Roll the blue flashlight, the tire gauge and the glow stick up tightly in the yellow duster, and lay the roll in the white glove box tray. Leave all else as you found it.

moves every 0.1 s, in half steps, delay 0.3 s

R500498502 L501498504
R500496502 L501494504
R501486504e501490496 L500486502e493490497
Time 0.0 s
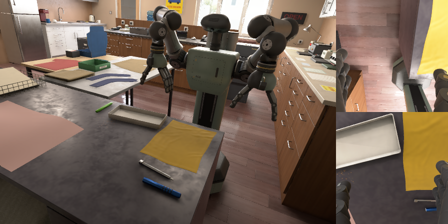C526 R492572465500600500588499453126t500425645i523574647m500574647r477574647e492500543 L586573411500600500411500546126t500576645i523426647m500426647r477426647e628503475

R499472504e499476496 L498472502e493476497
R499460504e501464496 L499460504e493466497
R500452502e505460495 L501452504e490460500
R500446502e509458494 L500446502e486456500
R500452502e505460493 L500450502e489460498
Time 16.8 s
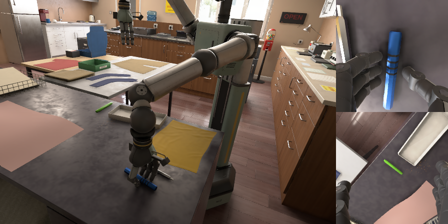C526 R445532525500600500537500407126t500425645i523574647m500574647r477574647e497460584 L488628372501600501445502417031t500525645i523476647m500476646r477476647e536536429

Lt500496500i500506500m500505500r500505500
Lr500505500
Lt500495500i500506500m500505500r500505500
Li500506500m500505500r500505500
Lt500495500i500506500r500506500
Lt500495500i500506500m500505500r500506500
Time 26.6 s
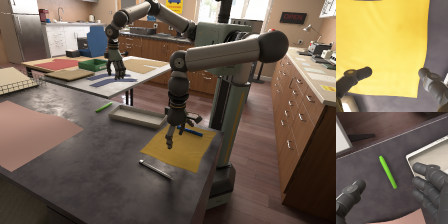C526 R429584524502600499577498437069t500450645i523538646m500538646r477538646e474490582 L516611411506599510449512415068t500550645i523397629m500465637r477398629e580515406

R480570501498480502500t500511500i500496500m500496500r500496500e495564472 L467498437502504498500t500490489m500504499
R487552504500486500500t500512500i500498500m500498500r500498500e500552474 L474496454t500491493m500504500
R494528503500492500500t500503500i500498500m500498500r500498500e501534482 L488498474500500500500t500492497
R498508502t500513496i500492498m500492498r500492498e502516488 Lt500501503m500501500
Rt500502500i500500501m500500501r500500501 L502496500t500503503i500502501m500505498r500502502
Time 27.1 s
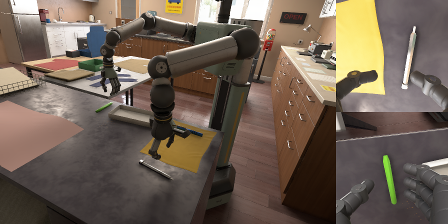C526 R421608523502600499590498456043t500464645i523525646m500525646r477525646e470511576 L504612389509599513446516417044t500534632i523397629m500473631r477398629e560515413

Rt500502500i500501500m500501500r500501500 L503496504t500497500i500501500m500501500r500500499
Rt500510498i500497499m500497499r500497499 Li500500499
Rt500501501i500502500m500502500r500502500 Li500498499m500498501
Lt500497499i500499500r500496496
R505498505 Lr500496496
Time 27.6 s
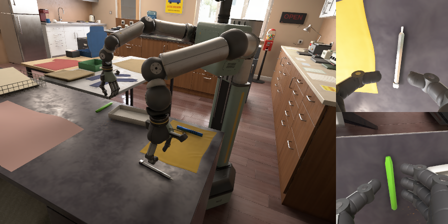C526 R420612523502600500591498460031t500473644i523522647m500522647r477522647e470514574 L503611385509599513446516418035t500531631i523399630m500478630r477398630e555516415

Li500501501
hold
hold
L493512507i500499499
L484528513
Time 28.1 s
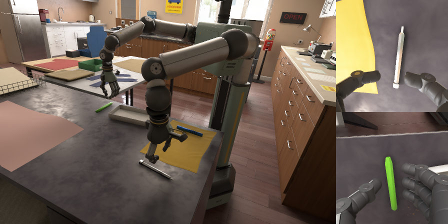C526 R420612523502600500591498460031t500475645i523524646m500524646r477524646e470514575 L502611385509599513446516417032t500526629i523397629m500476631r477401632e555516415

L478542516500500502500i500498498
L478550514500498502500r500496496
L486552511
L493550507
L499540504r500496496
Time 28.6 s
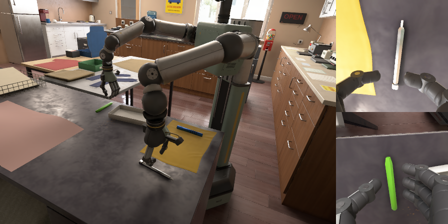C526 R420612523502600500591498459031t500475645i523524646m500524646r477524646e470514574 L499617386509599513446516417032t500526629i523399631m500476631r477401632e551520417

L503532504
L503518504
Lr500496496
hold
hold
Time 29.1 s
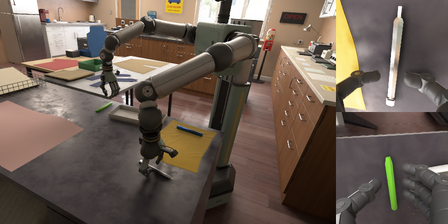C526 R420612523502600500591498459031t500475645i523524646m500524646r477524646e470514575 L497630387509599513446516417032t500526629i523399631m500476631r477401633e546529420

Lr500496496
hold
L505496505
hold
Lr500496496
L503496504
hold
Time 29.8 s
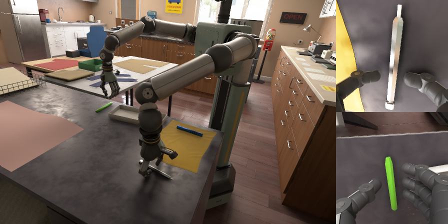C526 R420612523502600500591498459031t500475645i523524646m500524646r477524646e470514575 L497631387508599513446516417032t500526629i523399631m500476631r477402633e547529420

hold
L503500504r500496496
hold
L503502506
L503502506
L505502503r500496496
L505502503
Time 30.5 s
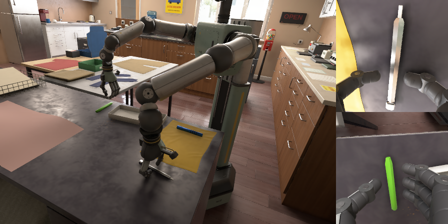C526 R420612523502600500591498459031t500475645i523524646m500524646r477524646e470514575 L497631387508599513446516417032t500526629i523399631m500476631r477402634e547529420

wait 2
Lt500497501i500498498m500503500r500495495
Lt500496501m500505500
Lm500505500
Lt500497501m500505500
L503500506t500497501m500505500
Lm500505500
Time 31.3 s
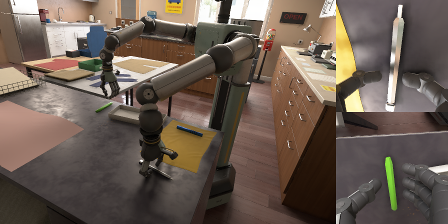C526 R420612523502600500591498459031t500475645i523524646m500524646r477524646e470514574 L497631387508599513446515417026t500523628i523400631m500479631r477402634e547529419

Lt500497500m500505500
Lt500497500m500505500
Lt500496500m500505500
Lm500505500
Lt500496501m500505500
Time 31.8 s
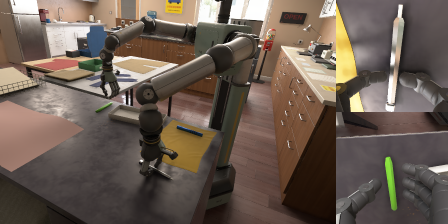C526 R420612523502600500591498460031t500475645i523524646m500524646r477524646e470514574 L497632387508599513446515417015t500519629i523400631m500486631r477402633e547529419

Lt500501500m500502499
Lt500499499i500500499m500504497r500498498
Li500504503m500505496r500501501
L503500504t500496499i500505504m500506497r500503502
Li500504503r500503502
Lt500497499i500502501m500505498r500503502
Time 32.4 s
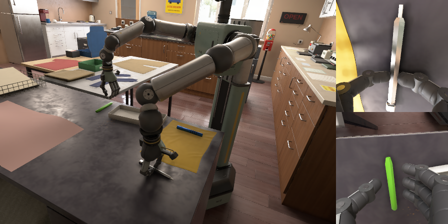C526 R420612523502600500591498459031t500475645i523524646m500524646r477524646e470514574 L497632388508599513446515417008t500517628i523401633m500491630r477403634e547530420

Lr500506504
Li500499499r500506504
L503490504
L505472503r500504502
L505448505
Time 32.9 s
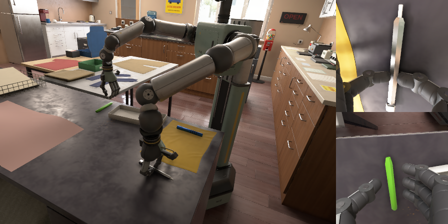C526 R420612523502600500591498459031t500475645i523524646m500524646r477524646e470514574 L497632388508599513446515417007t500516628i523412641m500491630r477409638e547530420

L506428509r500503502
L514428524r500504502
L530444548502498500500
L544464570502496498500
L551482587502494498500e568476472
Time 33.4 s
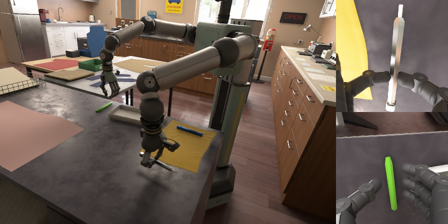C526 R420612523502600500591498460031t500475645i523524646m500524646r477524646e470514575 L497620389508599513446515417007t500516628i523413641m500491631r477414642e550523417

L554494592504494497500e560478480
L555498596504496497500
L555500596504496497500
L555500596504496497500
L556500596504494497500
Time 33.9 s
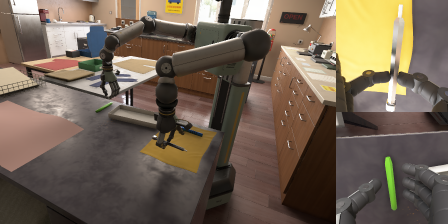C526 R420612523502600500591498459031t500475645i523524646m500524646r477524646e470514574 L510614409509598515450517415007t500516628i523413641m500491631r477418643e569515409

L554498594504494499500
L554500594504496499500
L552502593504496497500
L546514580504496497500e504504499
L532530558e496508499
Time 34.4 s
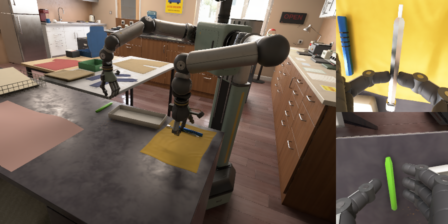C526 R420611523502600500591498459031t500475645i523524646m500524646r477524646e470514574 L524614435509598518455520413007t500516628i523413641m500491631r477418643e583517405

L518544534502498500500
L509552517
L503552506
L502544502
L502528502t500499500i500498499m500503499
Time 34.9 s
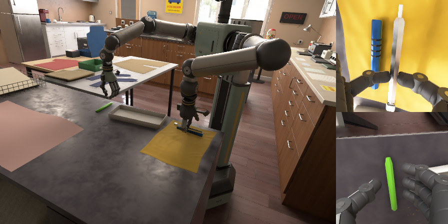C526 R420612523502600500591498459031t500475645i523524646m500524646r477524646e470514574 L533622451510598520458522412007t500516628i523413641m500491631r477418643e585520405

L500512502t500500499i500499500m500501500
Lt500501500m500499500
hold
Lt500501500i500501500m500499499
Lt500502500i500500501m500498500r500499499
